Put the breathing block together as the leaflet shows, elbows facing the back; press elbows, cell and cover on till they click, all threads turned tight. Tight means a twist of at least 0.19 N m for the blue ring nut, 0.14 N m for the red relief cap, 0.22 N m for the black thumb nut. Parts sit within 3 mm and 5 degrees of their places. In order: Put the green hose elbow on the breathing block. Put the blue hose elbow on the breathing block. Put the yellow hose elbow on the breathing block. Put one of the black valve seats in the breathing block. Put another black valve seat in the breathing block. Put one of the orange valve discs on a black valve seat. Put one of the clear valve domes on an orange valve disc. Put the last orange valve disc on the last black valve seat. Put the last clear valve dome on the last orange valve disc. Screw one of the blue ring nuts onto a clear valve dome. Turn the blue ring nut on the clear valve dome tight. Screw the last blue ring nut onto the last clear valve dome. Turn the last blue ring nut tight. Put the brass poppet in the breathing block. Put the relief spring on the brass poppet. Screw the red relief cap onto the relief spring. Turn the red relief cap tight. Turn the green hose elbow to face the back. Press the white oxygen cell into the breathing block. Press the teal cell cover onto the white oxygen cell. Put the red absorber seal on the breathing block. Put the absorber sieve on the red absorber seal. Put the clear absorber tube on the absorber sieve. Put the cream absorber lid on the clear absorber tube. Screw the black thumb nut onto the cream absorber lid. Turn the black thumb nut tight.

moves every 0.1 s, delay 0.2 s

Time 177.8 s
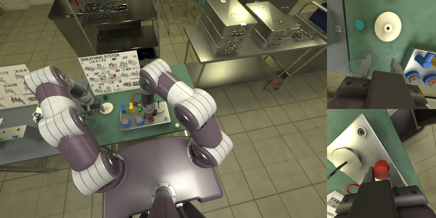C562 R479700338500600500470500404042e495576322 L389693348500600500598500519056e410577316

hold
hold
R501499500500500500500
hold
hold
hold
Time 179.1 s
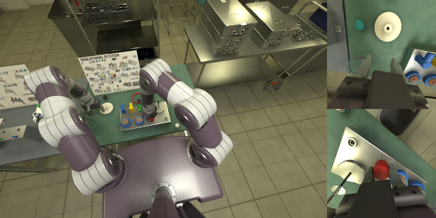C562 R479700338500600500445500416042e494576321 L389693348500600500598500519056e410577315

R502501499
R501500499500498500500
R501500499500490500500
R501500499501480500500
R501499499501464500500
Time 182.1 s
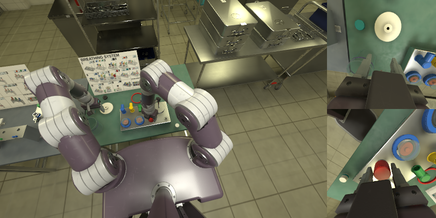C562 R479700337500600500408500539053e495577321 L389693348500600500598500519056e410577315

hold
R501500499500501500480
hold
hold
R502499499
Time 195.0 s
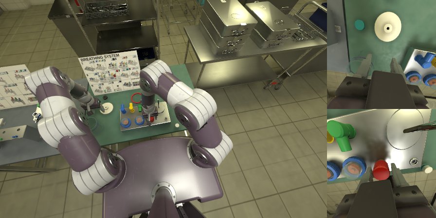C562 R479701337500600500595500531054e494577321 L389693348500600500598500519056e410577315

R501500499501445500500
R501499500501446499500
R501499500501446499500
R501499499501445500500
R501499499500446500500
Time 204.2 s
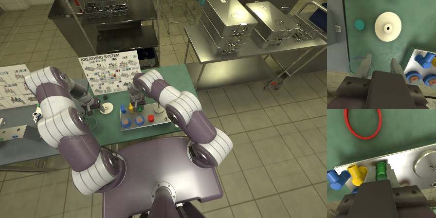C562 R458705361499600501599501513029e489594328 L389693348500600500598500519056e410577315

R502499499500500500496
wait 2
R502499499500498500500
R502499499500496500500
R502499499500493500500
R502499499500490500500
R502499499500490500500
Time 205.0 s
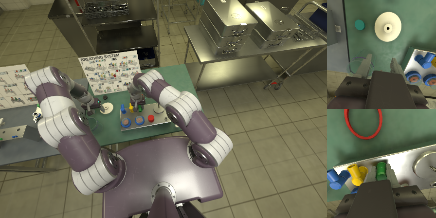C562 R458705361500600500599500516029e489594328 L389693348500600500598500519056e410577315

R503499498500493501500
R503499499500495501500
R503499499500495500500
R503499499500496500500
R503499499500496500500
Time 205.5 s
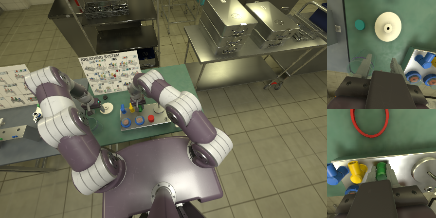C562 R458705361500600500596500528028e489594328 L389693348500600500598500519056e410577315

R503499499500494500500
R503499499500491500500
R503499499500492501500
R502499499500496500500
hold
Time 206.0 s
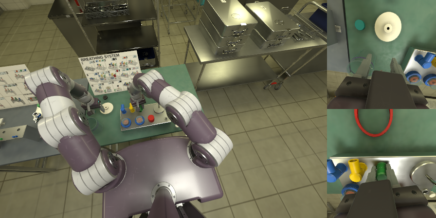C562 R458705361500600500593500538028e489594328 L389693348500600500598500519056e410577315

hold
R503499499500499500490
hold
R503499499500500500500
hold
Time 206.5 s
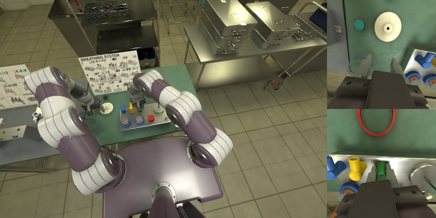C562 R458705361500600500591500541028e489594328 L389693348500600500598500519056e410577315

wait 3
R503497499
R503494499
R503493499
R503493499
R503493499
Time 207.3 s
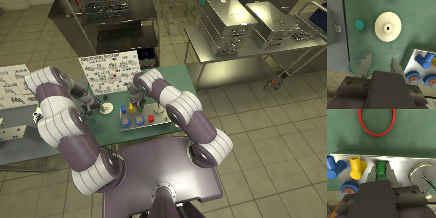C562 R458704361499600500591501541028e489593328 L389693348500600500598500519056e410577315

R503493499
R503493499
R503493499
R503493499
R502493499
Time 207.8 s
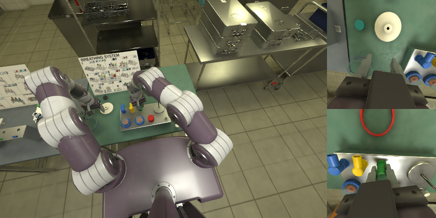C562 R458701361499600500591501541028e490590328 L389693348500600500598500519056e410577315

R501495499
hold
hold
hold
R501497499500494500500
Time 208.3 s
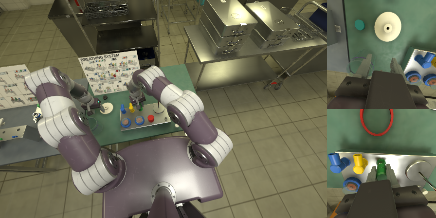C562 R458699361500600500591500541028e490589327 L389693348500600500598500519056e410577315

R501496499500486500500
R501496499500475500500
R501497499501467500500
R502498499501463500500
R502498498500462500500
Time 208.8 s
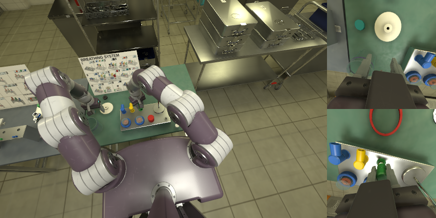C562 R458698361500600500577500564028e490588327 L389693348500600500598500519056e410577315

R501497498500461500500
R501497499501461500500
R501498499501461500500
R501498499500462500500
R501498499500462499500
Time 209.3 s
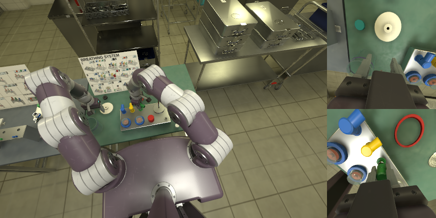C562 R458697361499600500516500599028e490587327 L389693348500600500598500519056e410577315

R502498499501462500500
R502498498501461500500
R501497498501461500500
R501497499501461500500
R501498499500462500500
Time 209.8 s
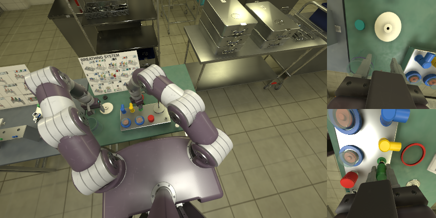C562 R458697360500600500447500585028e490587327 L389693348500600500598500519056e410577315

R501498499500462500500
R501497499501461500500
R501497499501461500500
R501498499501462500500
R501498499500462500500
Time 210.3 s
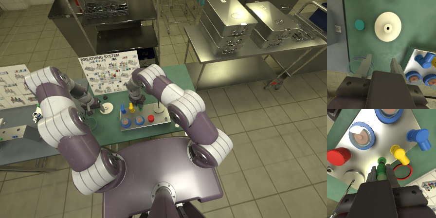C562 R458696360500600500404500530028e490586326 L389693348500600500598500519056e410577315

R501498499500463500500
R501498499500468500500
R502498499501476500500
R502498499500487500500
hold
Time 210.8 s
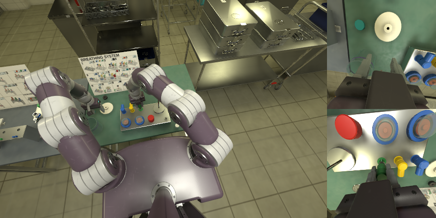C562 R458695360500600500406500466028e490586326 L389693348500600500598500519056e410577315

R501499499
hold
hold
R501504499501499500500
R500509499
R500512499
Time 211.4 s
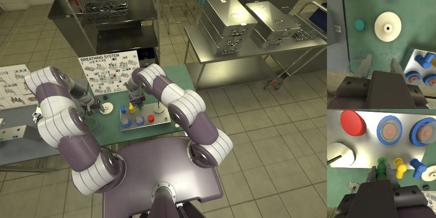C562 R458695360500600500409500460028e490586326 L389693348500600500598500519056e410577315

R501512499500500501500
R501512499
R501512499
R501512499
R501511499
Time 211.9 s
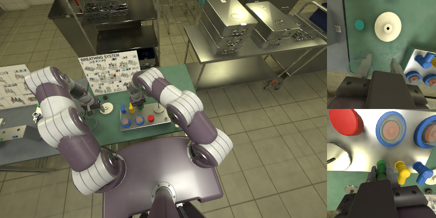C562 R458702360500600500409500459028e489591327 L389693348500600500598500519056e410577315

R501510499
R501511499
R501512499
R501510499
R501505499
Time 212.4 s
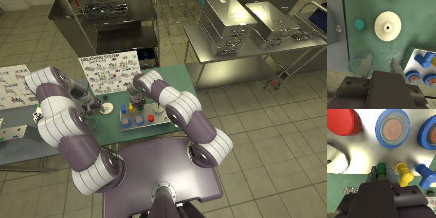C562 R457705361500600500409500459028e488595329 L389693349500600500598500519056e409577316

R501501499
R501500498
hold
hold
hold
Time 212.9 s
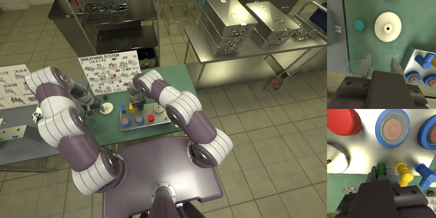C562 R458705360500600500409500459028e489594327 L389693348500600500598500519056e410577315

R501500499500500500514
hold
hold
R501498499
R502493499
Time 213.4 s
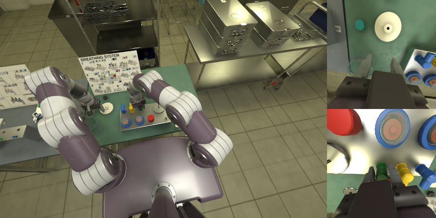C562 R458705360500600500409500459042e489594327 L389693348500600500598500519056e410577315

R502486499
R501476499
R502469498500501500500
R508471496500507500500
R516479492499516500500
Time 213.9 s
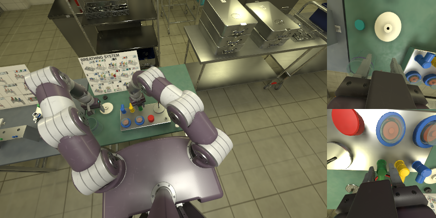C562 R458698360500600501409500459042e490589327 L389693348500600500598500519056e410577315

R525488488499526500500
R532493486499534500500
R536498484499538500500
R536500484499538500500
R535502484499538499500
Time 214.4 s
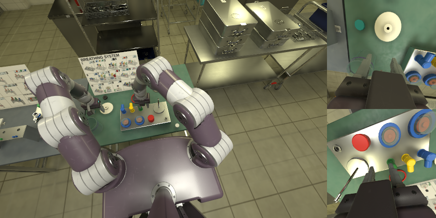C562 R469690355499600500400499500042e495576324 L389693348500600500598500519056e410577315

R533504484499538499500
R532505484500539500500
R530505485500539500500
R529506486499538500500
R528506487499538500500
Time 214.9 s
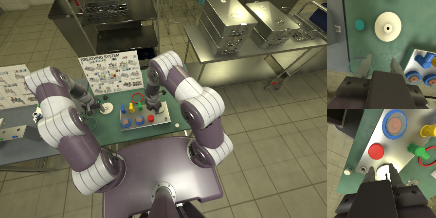C562 R486692347499600501425499566042e502571324 L389693348500600500598500519056e410577315

R527507488499538500500
R526507488500538500500
R526507489500538499500
R525507489499538500500
R524507490499538500500
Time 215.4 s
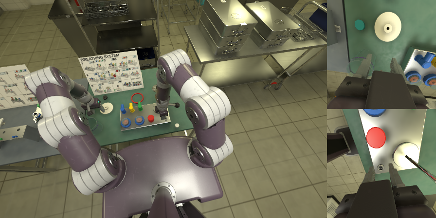C562 R500696340499600500486500599042e508570325 L389693348500600500598500519056e410577315

R525506490500538500500
R525506490500538500500
R524507490500538500500
R524507490500538500500
R524506490500538500500
